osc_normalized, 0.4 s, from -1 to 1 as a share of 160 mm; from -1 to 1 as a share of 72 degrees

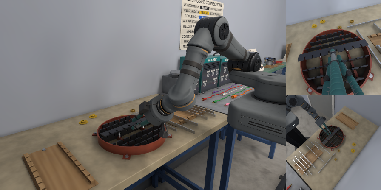R 467 329 70, 79 0 -61, 31 -87 40, 24. Base. Camera -124 810 440, 72 -63 -30, -66 -75 -1

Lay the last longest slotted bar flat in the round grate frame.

[0.036, 0.002, -0.028, -0.001, 0.003, 0.000, 0.62, 0.000, 0.000, 0.000]
